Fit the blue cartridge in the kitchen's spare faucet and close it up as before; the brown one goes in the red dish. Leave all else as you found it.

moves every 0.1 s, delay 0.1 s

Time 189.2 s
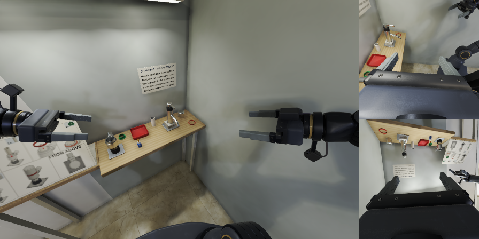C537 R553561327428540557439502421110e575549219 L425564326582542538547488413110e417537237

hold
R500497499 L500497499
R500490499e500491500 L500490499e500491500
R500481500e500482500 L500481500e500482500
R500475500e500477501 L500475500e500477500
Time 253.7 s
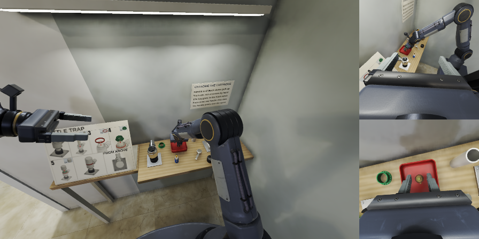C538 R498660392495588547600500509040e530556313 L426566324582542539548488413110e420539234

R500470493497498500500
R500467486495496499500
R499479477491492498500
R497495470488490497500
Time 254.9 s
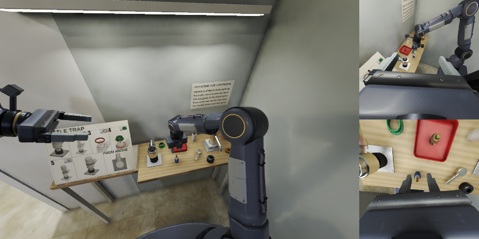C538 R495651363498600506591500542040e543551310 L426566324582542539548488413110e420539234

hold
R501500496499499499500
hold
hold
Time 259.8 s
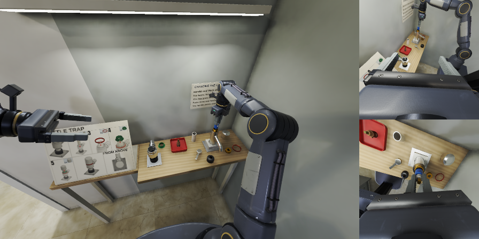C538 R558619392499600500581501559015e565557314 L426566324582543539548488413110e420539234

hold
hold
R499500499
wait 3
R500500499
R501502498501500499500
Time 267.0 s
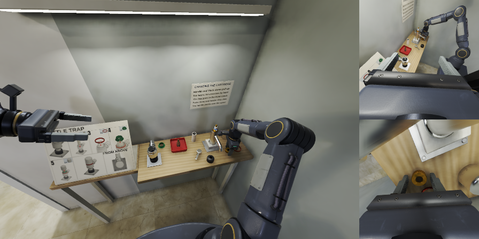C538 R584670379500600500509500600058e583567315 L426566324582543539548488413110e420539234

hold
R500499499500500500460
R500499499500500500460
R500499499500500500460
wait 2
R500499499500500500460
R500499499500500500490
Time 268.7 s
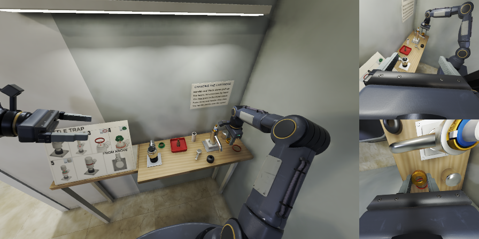C538 R579645381500600500482500598039e582559308 L426566324582543539548488413110e420539234

R482448507500473500500
R478450509500471500500
R471459513500468500500
R465471516500466500500
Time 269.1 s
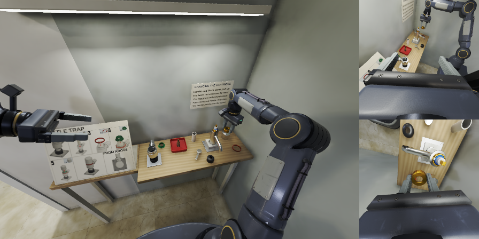C538 R571624385500600500444500583039e579557307 L426566324582543539548488413110e420539234

R466486515500472500500
R472496512500480500500
R484502507500489500500
R493502503
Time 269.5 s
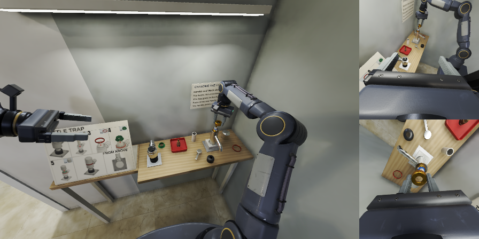C538 R558619391500600500418500557039e573559313 L426566324582543539548488413110e420539234

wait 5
R501499499
hold
hold
hold
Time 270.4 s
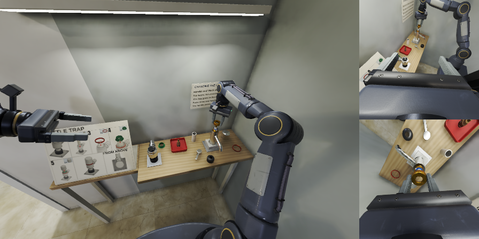C538 R558619392500600500417500556039e573560314 L426566324582543539548488413110e420539234

R501504499
R501510499
R501514499
R500516499
R500515499
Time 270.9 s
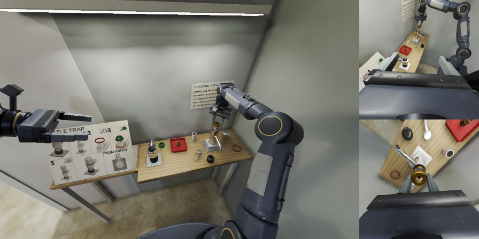C538 R558623392500600500417500556039e573561315 L426566324582543539548488413110e420539234

R500514499
R500510499
R500507499
R500506499
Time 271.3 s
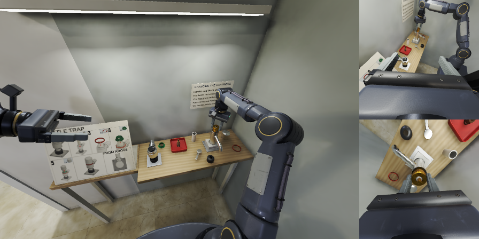C538 R558629392500600500417500556039e574562315 L426566324582543539548488413110e420539234

R500506499
hold
R500502499
hold
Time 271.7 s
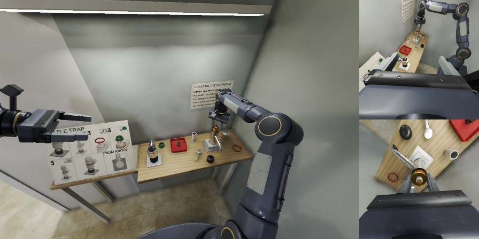C538 R558631392500600500417500556039e574562316 L426566324582542539548488413110e420539234

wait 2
R500502499500502501500
R500502499500513501500
R500502499500527500500
R500502499500542500500
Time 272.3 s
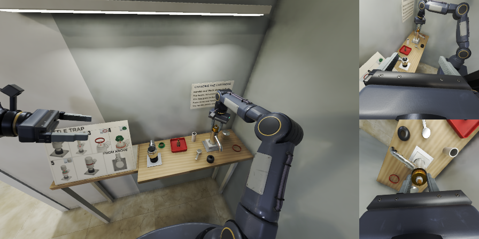C538 R558631392500600500424500565039e574562316 L426566324582543539548488413110e420539234

R500502499500552500500
R500502499500556500500
R500502499500556500500
R500502499500556500500
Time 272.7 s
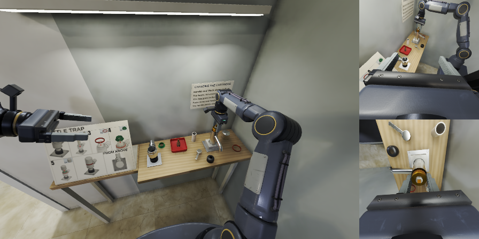C538 R558631392500600500486500599039e571560315 L426566324582543539548488413110e420539234

R500502499500557500500
R500502499500557500500
R500502500500557500500
R500502500500557500500
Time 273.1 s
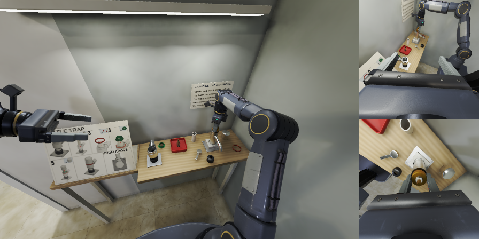C538 R558631392500600500562500579039e567558315 L426566324582543539548488413110e420539234

R500502500500557500500
R500502500500558500500
R501502500500557500500
R501502500500557500500
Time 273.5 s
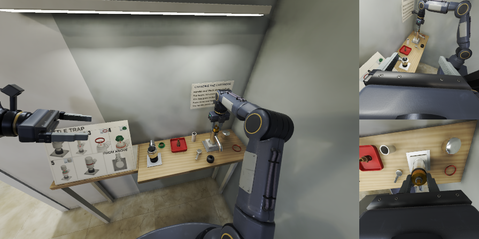C538 R558631392500600500600500509039e563557315 L426566324582542539548488413110e420539235

R501502500500557500500
R501502500500557500500
R501502500500557500500
R501502500500557500500
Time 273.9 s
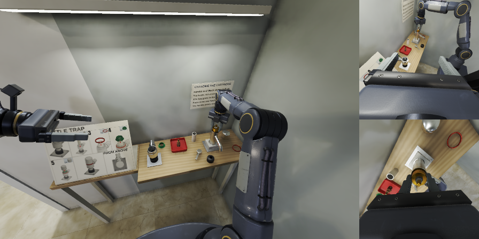C538 R558631392500600500576500435039e559556315 L426566324582542539548488413110e420539235

R501502500500556500500
R501502500500557500500
R501502499500557500500
R501502499500558500500
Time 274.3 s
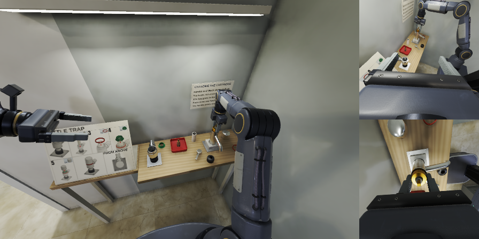C538 R558631392500600500517500401039e555556315 L426566324582542539548488413110e420539234

R501502499500554500500e492501502
R501502499500548500500
R501502499500539500500
R501502499500522500500
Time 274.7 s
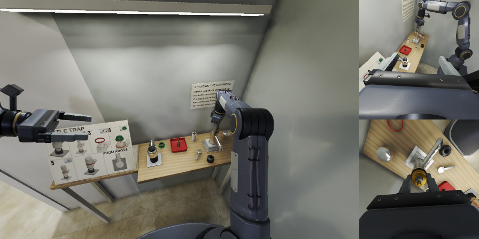C538 R558631392500600500438500422039e551556315 L426566324582542539548488413110e420539234

hold
R501502499500502500500
hold
R501499499500500500500
hold
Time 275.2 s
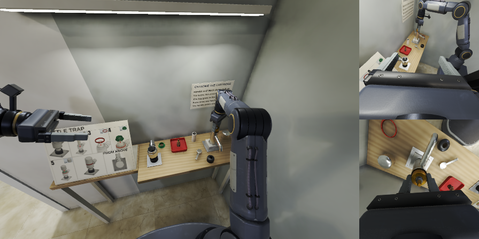C538 R558631392500600500429500430039e550556316 L426566324582542539548488413110e420539234

hold
hold
R501499499500500500510
R501499499500500500509
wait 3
R500500499
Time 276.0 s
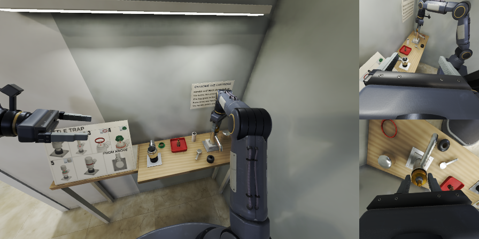C538 R558631392500600500429500430048e550556315 L426566324582543539548488413110e420539234

R500500499500499500500
R500501499500489500500
R500501499500476500500
R500501499500462500500
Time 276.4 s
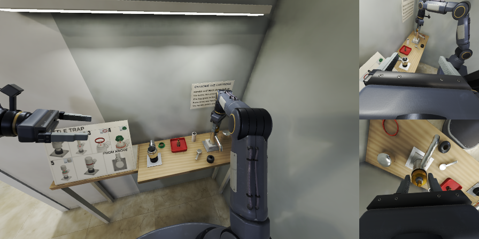C538 R558631392500600500436500423048e550556315 L426566324582542539548488413110e420539234

R500500499500451500500
R501500499500445500500
R501499499500444500500
R500499499500443500500
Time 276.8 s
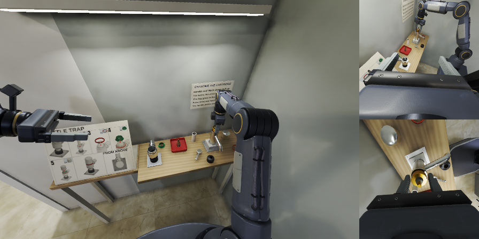C538 R558632392500600500500500400048e554556315 L426566324582542539548488413110e420539234

R500499499500443500500
R501499499500444500500
R501499499500444500500
R500499499500443500500
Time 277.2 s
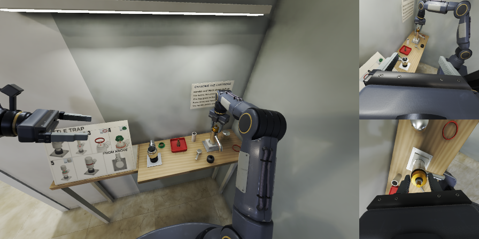C538 R558632392500600500573500431048e558556315 L426566324582542539548488413110e420539234

R500500499500444500500
R500499499500444500500
R500499499500444500500
R500499499500444500500
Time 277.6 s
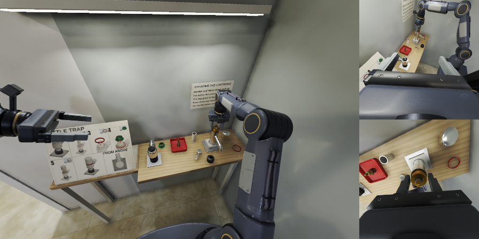C538 R558632392500600500600500495048e563557315 L426566324582543539548488413110e420539234

R500499499500443500500
R501499499500444500500
R501499499500444500500
R500499499500444500500
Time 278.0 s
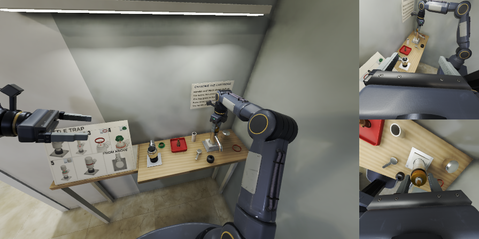C538 R558631392500600500566500575048e567558315 L426566324582543539548488413110e420539234

R500499499500444500500
R500499499500444500500
R500499499500444500500
R500499499500444500500
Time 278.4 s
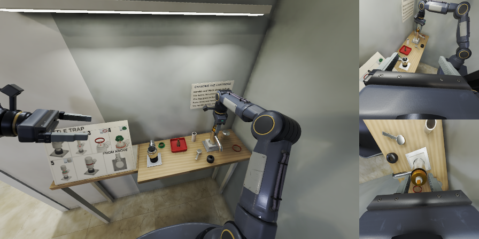C538 R558631392500600500500500600048e570560315 L426566324582543539548488413110e420539234

R500499499501445500500
R500500499501452500500
R500499499500460500500
R500499499500476500500
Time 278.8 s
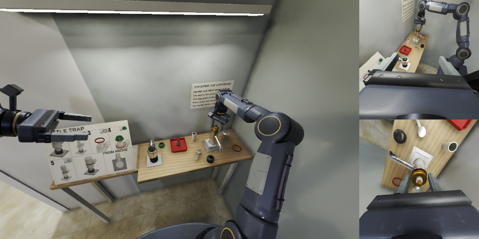C538 R558631392500600501431499572048e573561315 L426566324582543539548488413110e420539234

R500499499500489500500
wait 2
R500500499500500500460
R500500499500500500460
R500499499500500500460
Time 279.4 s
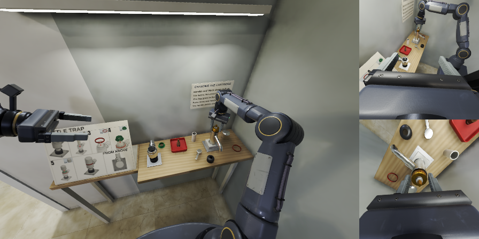C538 R558631392500600500417500555048e574562315 L426566324582543539548488413110e420539234

hold
R500499499500500500490
R500499499500500500490
R500499499500501500490
R500499499500511500500
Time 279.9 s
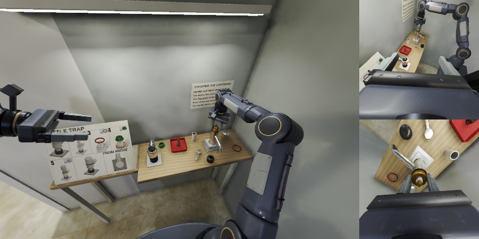C538 R558631392500600500417500555039e574562315 L426566324582543539548488413110e420539234

R500499499500525500500
R500499499500540500500
R500499499500549500500
R500499499500554500500
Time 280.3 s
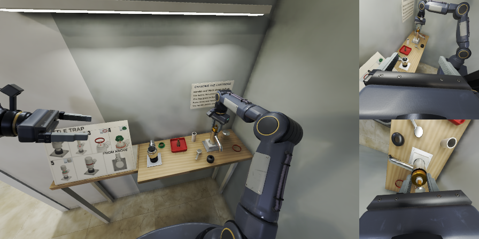C538 R558631392500600500447500585039e573561315 L426566324582543539548488413110e420539234

R500499499500555500500
R500499499500556500500
R500499499500557500500
R500499499500557500500
